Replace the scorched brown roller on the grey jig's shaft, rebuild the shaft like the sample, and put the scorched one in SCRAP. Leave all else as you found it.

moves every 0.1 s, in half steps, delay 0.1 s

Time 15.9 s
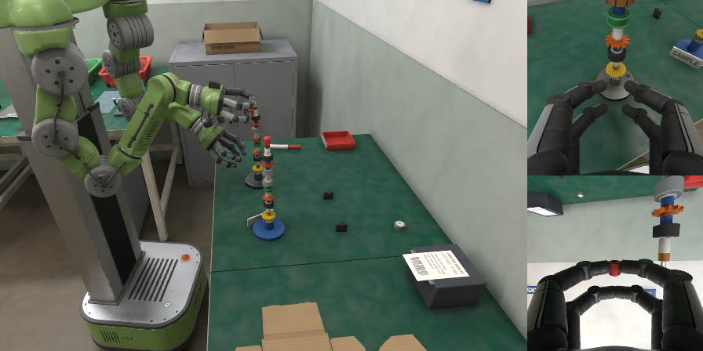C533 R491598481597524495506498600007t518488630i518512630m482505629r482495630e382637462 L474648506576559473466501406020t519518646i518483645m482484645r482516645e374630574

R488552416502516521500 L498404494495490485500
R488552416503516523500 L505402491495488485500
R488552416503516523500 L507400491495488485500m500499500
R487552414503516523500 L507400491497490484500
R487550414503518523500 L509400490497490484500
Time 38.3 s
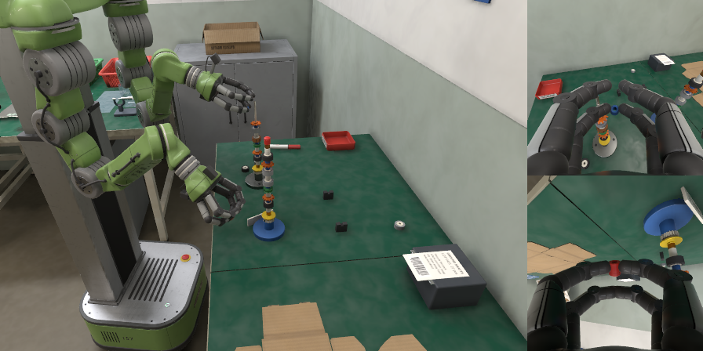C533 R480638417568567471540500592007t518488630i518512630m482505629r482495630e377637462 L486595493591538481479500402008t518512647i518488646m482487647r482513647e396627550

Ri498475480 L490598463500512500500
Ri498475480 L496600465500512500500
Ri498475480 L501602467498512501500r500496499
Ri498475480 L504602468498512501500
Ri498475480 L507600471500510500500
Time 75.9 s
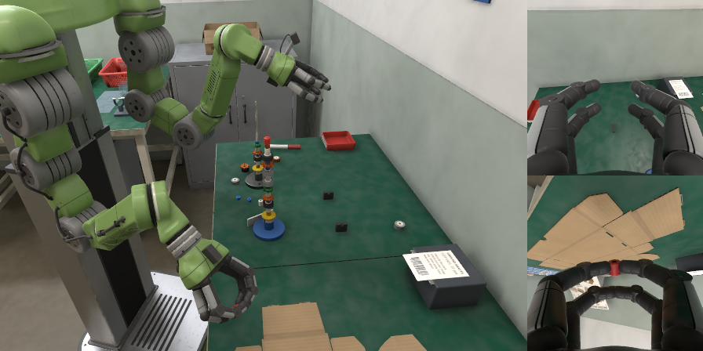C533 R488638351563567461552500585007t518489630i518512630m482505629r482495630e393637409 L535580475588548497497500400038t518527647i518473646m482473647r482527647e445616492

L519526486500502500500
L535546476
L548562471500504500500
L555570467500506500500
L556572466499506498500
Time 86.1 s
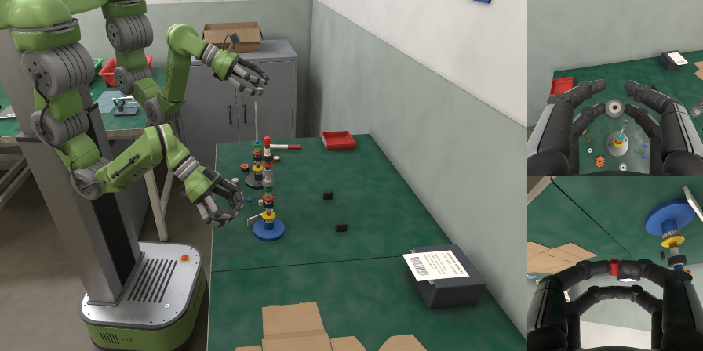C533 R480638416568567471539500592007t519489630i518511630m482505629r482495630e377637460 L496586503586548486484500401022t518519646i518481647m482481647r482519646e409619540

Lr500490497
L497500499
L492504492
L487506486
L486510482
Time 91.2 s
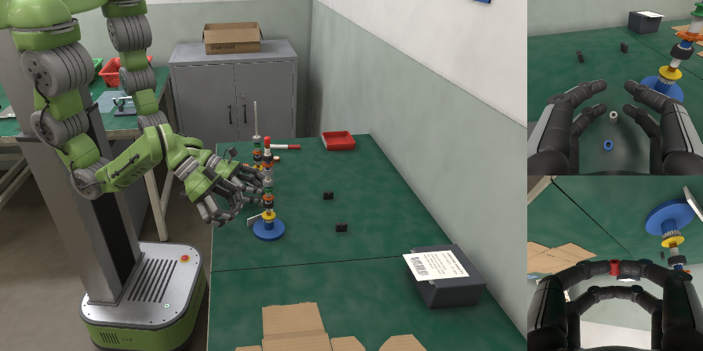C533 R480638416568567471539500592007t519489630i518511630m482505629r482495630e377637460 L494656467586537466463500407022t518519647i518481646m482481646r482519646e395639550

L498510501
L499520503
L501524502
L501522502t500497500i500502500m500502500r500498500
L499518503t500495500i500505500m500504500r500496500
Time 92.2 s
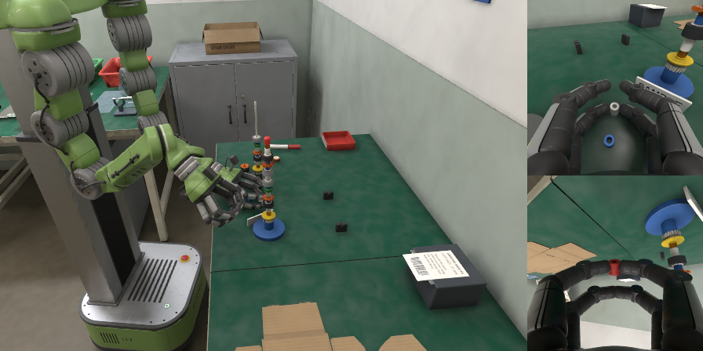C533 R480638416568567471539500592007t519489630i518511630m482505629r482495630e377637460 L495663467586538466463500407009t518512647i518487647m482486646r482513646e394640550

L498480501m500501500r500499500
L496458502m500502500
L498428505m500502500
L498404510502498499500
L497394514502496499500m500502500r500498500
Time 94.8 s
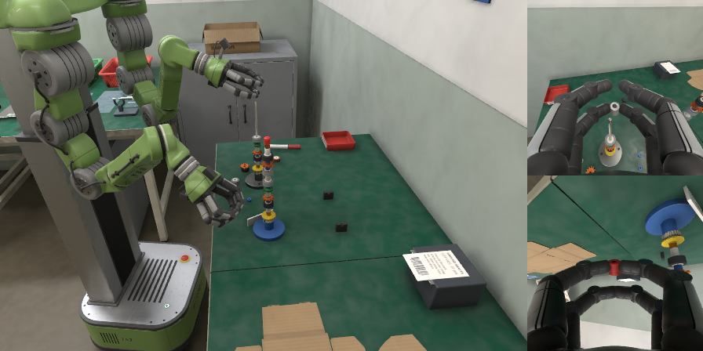C533 R480638416568567471539500592007t519489630i518511630m482505629r482495630e377637460 L493586497591538484483500401008t518512647i518488646m482487647r482512647e405624540

L496516511r500496498
L497514508
L497516503
L497516503
L496520502m500505499
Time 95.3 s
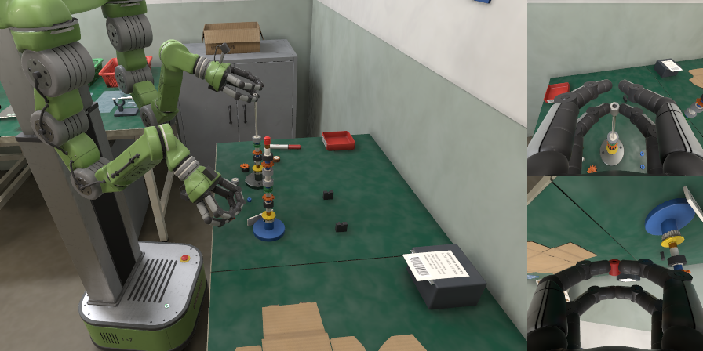C533 R480638416568567471539500592007t519489630i518511630m482505629r482495630e377637460 L493590498591538484483500401008t518512647i518488646m482487647r482512646e403627543

L498528501r500496499
L498544501
L499562503m500505498
L497576503
L497580503
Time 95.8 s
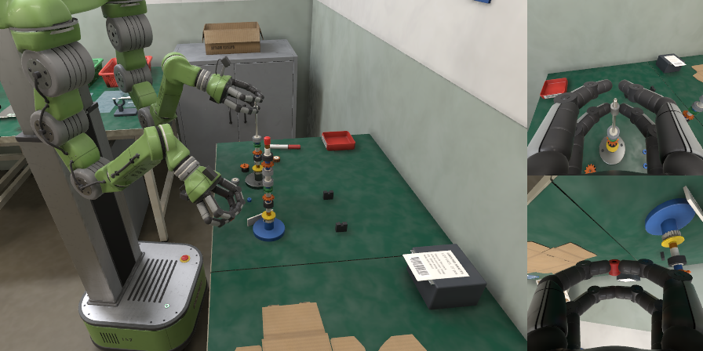C533 R480638416568567471539500592007t519489630i518511630m482505629r482495630e377637460 L493598499591538484483500401008t518512647i518488646m482488647r482513647e398631548

L499574503
L499558503r500495498
L496540502m500504498
L498522501r500494498
L498510501t500505500i500495500m500499498r500500499
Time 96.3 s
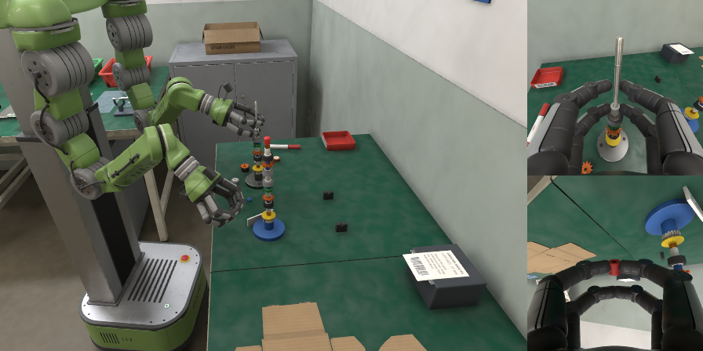C533 R480638416568567471539500592007t519489630i518511630m482505629r482495630e377637460 L493618499591538484483500401008t518512647i518488646m482488647r482513647e391636556

L498504501m500498498r500501498
L498502501m500497499r500502499
Lt500502500
Lm500498501r500503501
Lm500498501
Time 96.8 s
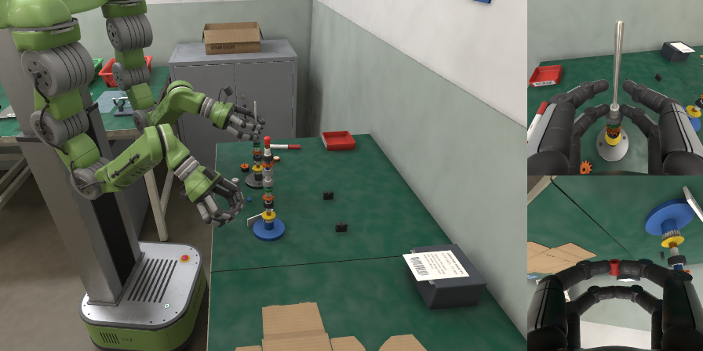C533 R480638416568567471539500592007t519489630i518511630m482505629r482495630e377637460 L493620499591538484483500401018t518517647i518483646m482484646r482515646e390636557

Rt500516490i501474479
Lm500499501
hold
L490498502t500502500i500497500m500497500r500503500
L476496504
L457494507t500505500i500494500m500495500r500506500
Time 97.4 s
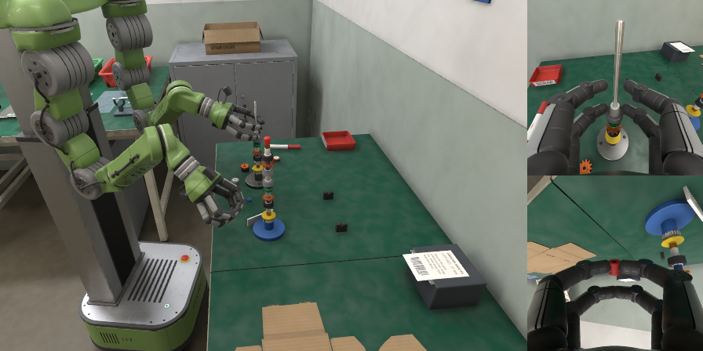C533 R480638416568567471539500592007t519489630i518512630m482505629r482495630e377637460 L491620499591538484483500401020t518518647i518482646m482482646r482517646e390636557

L441494510t500508500i500492500m500492500r500509500
L438508507500504500500t500507500i500493500
L445534499500506500500m500495500
L457560492500508500500
L467578488499510498500
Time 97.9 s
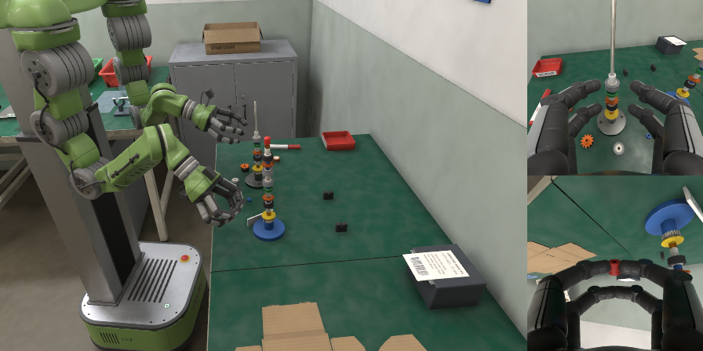C533 R480638417568567471539500592007t519489630i518512630m482505629r482495630e377637460 L477624500591538482480500402037t518527647i518474647m482474646r482527646e383635567

L476590489499510498500
L486596493500510500500
L492588497500508500500
Ri501474479 L496574500500506500500
Ri501474479 L498558501
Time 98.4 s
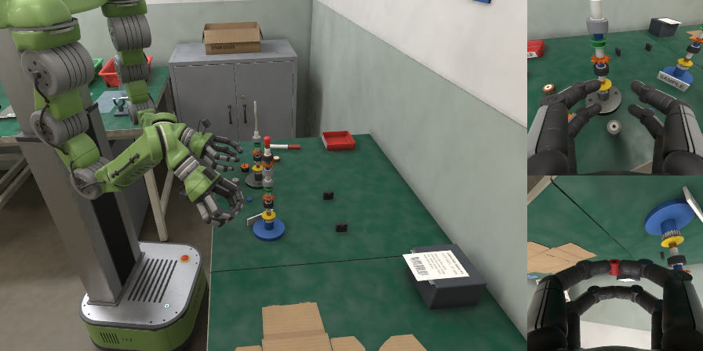C533 R480638417568567471539500592007t519489630i518512630m482505629r482495630e377637460 L473648498589537475473500404038t518527647i518473647m482473646r482527646e377636577

Ri501474479 L498542501
Ri501474479 L498526501
Ri501474479
Ri501474479
Ri501474479
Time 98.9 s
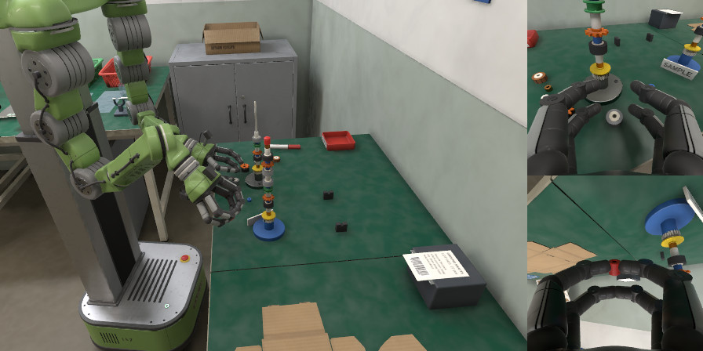C533 R480638417568567471539500592007t519489630i518512630m482505629r482495630e377637460 L473656498589537474472500404038t518527647i518473647m482473646r482527646e375636579

Ri501474479
Ri501474479 L498506501
Ri501474479 L498516501
Ri501474479 L498524501
Ri501474479 L500526500500502500500
Ri501474479 L500522500t500495500i500505500m500505500r500496500
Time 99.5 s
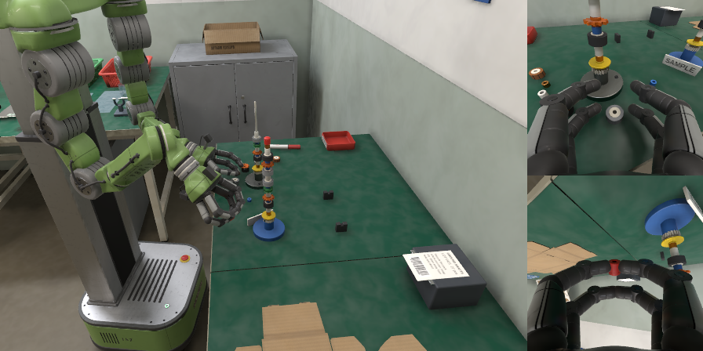C533 R480638417568567471539500592007t519489630i518512630m482505629r482495630e377637460 L473659498589537474471500404038t518527647i518473647m482473646r482527646e375636579

Ri501474479 L498516501
Ri502474479 L498510501t500495500i500505500r500496500
Ri502474479 L498504501t500496500i500505500m500505500r500496500
Ri502474479 Lr500496500
Ri502474479 Lt500498499i500503499m500503499
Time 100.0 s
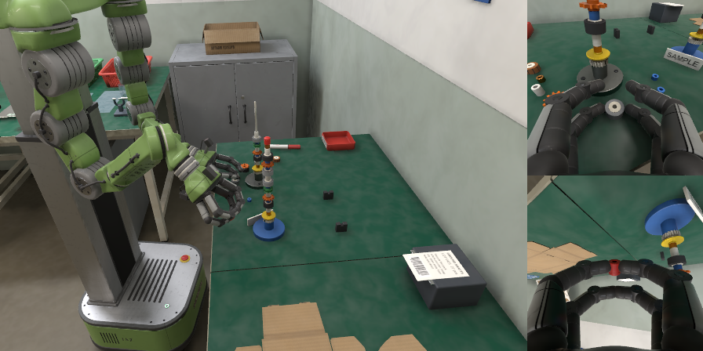C533 R480638417568567471539500592007t519489630i518512630m482505629r482495630e377637460 L473663498589537473471500404026t518521647i518479647m482478646r482522646e375637579

Ri502474479 L498488501t500496498i500506498m500506498r500494498
Ri502474479 L498470501t500500501i500500501m500501500r500498500
Ri502474479 L499444503t500501501i500499501
Ri502474479 L497416503500498500500r500498501
Ri502474479 L494398507i500499500m500502500r500497500
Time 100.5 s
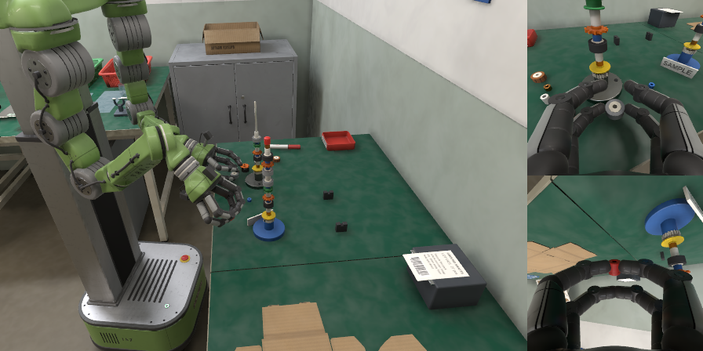C533 R480638417568567471539500592007t519489630i518512630m482505629r482495630e377637460 L473654498589537473471500404021t518519647i518482647m482479647r482521647e375636579

Ri502474479 L493392509500496500500
Ri502474479 L494392511500496500500m500503500
Ri502474479 L496392511500494500500r500497500e522502471
Ri502474479 L499390509500494500500r500497499
Ri502474479 L504390505500494500500m500504499r500496499
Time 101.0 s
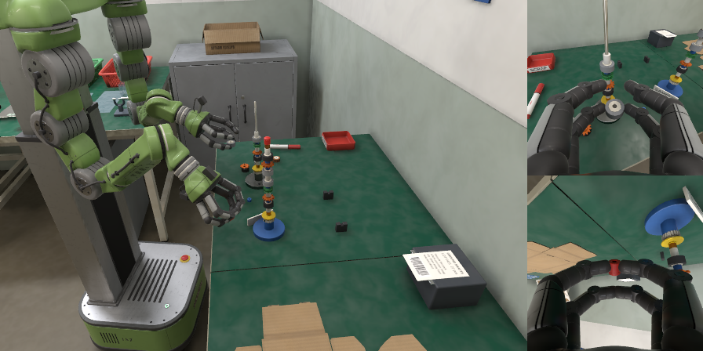C533 R480638417568567471539500592007t519489630i518512630m482505629r482495630e377637460 L471628500589538476474500403022t518519647i518481647m482480647r482520647e378635576

Ri502474479 L512392503500492500500
Ri502474479 L520394500502492499500
Ri502474479 L533400495502492499500
Ri502474479 L547408488500494500500m500505498
Ri502474479 L564420486499494498500
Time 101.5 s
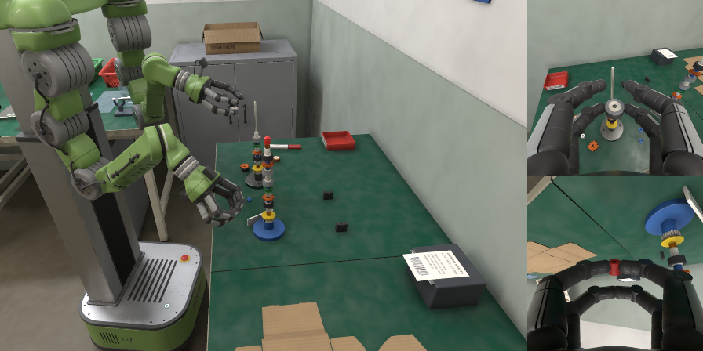C533 R480638417568567471539500592007t519489630i518512630m482505629r482495630e377637460 L478597500591538482480501402022t518519647i518481647m482480647r482520647e390631557

Ri502474479 L572434486499496498500r500496498
Ri502474479 L568458491500496500500
Ri502474479 L554484499r500495498
Ri502474479 L531500502
Ri502474479 L512502503
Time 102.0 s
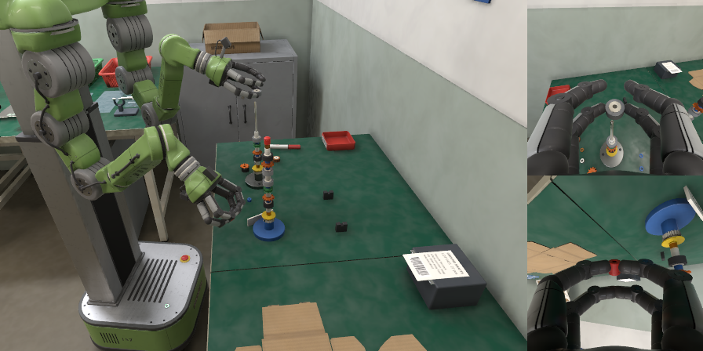C533 R480638416568567471539500592007t519489630i518512630m482505629r482495630e377637460 L495586498591538485484501401022t518519647i518481647m482480647r482520647e405623540

Ri502474479 Lm500505499
Ri502474479 Lm500505498r500495499
Ri502474479 Lr500494499
Ri502474479
Ri502474479 Lm500505498
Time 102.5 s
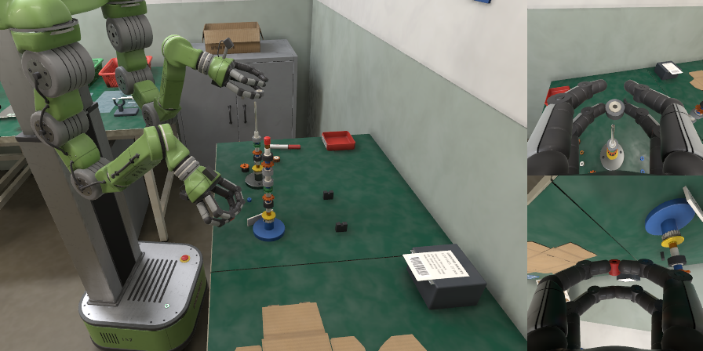C533 R480638416568567471539500592007t519489630i518512630m482505629r482495630e377637460 L495586498591538485483501401022t518519647i518481647m482480646r482520647e406624540

Ri502474479 Lm500506499r500494498
Ri502474479 L493500503
Ri502474479 L485508504
Ri502474479 L479514507r500494498
Ri502474479 L483516505
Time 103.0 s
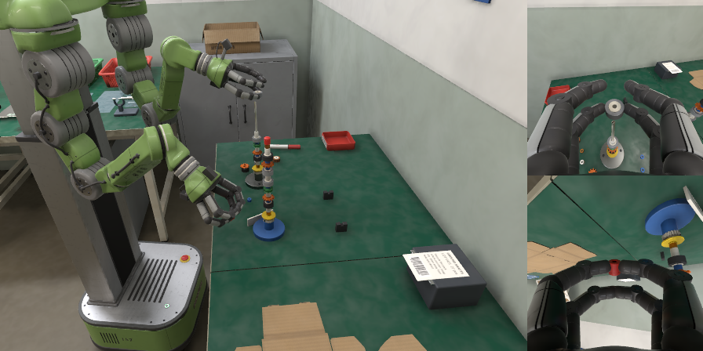C533 R480638416568567471539500592007t519489630i518512630m482505629r482495630e377637460 L494587498591538485483500401022t518519647i518481647m482480647r482519647e405624541

Ri502474479 L489516505m500507498
Ri502474479 L494518502
Ri502474479 L496520502
Ri502474479 L498532501
Ri502474479 L499548503
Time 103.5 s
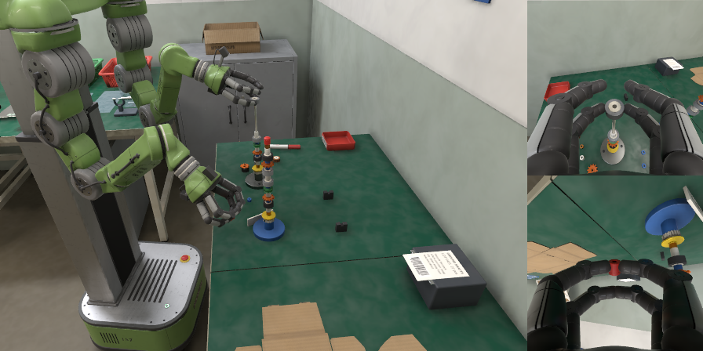C533 R480638416568567471539500592007t519489630i518512630m482505629r482495630e377637460 L492592499591538485483501401022t518519647i518481647m482480647r482519647e401627545

Ri502474479 L499570503m500508497
Ri502474479 L499580503
Ri502474479 L499576503
Ri502474479 L499560503r500493498
Ri502474479 L498538501
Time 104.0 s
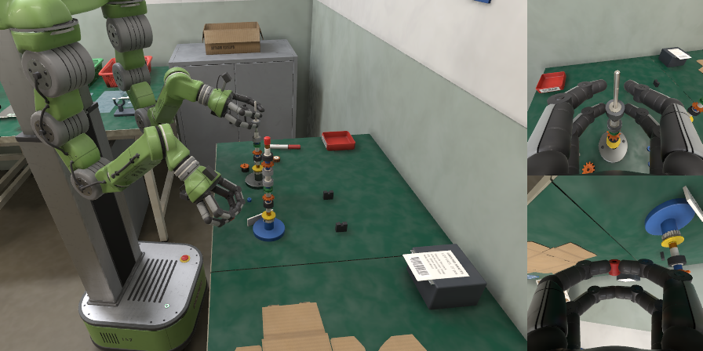C533 R480638416568567471539500592007t519489630i518512630m482505629r482495630e377637460 L492611499591538485484500401022t518519647i518481647m482481646r482520647e394633553

Ri502474479 L498518501t500504500i500496500m500503498r500497498
Ri502474479 L498506501t500506500i500494500m500501498r500499498
Ri502474479 L498502501m500500499r500500498
Ri502474479 Lm500499499r500501499
Ri503474479 Lm500499500
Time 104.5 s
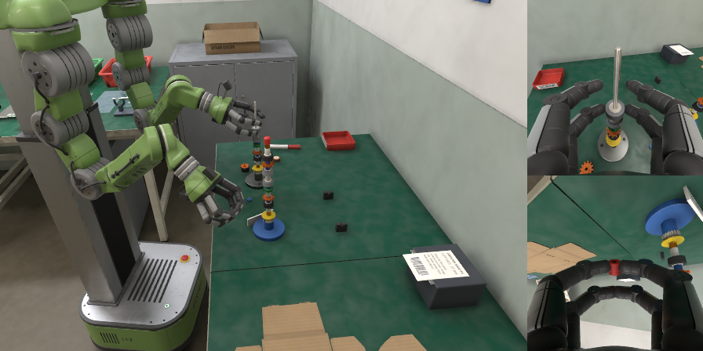C533 R480638416568567471539500592007t519489630i518512630m482505629r482495630e377637460 L492615499591538485484500401033t518524647i518476647m482480645r482521645e391635555

Ri503474479 Lm500498500r500501500
Ri503474479 Lm500497501r500502501
Ri503474479 L493498503t500502500i500498500m500494501r500505501
Ri503474479 L478496505m500495501r500505501
Ri503474479 L463494505i500498500
Ri503474479 L449494509500502500500
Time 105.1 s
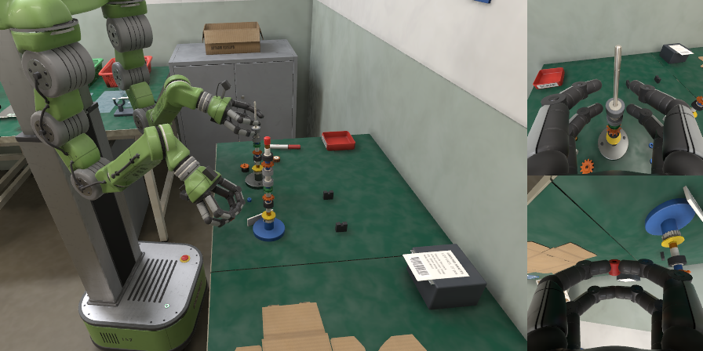C533 R480638416568567471539500592007t519489630i518512630m482505629r482495630e377637460 L491615499591538485483500401036t518526647i518474647m482474646r482525646e390635556

Ri503474479 L443502505499504498500
Ri503474479 L454524489500508500500
Ri503474479 L468546472500510500500
Ri503474479 L484566457500514500500
Ri503474479 L493578449500516500500t500496500i500504500m500503500r500497500
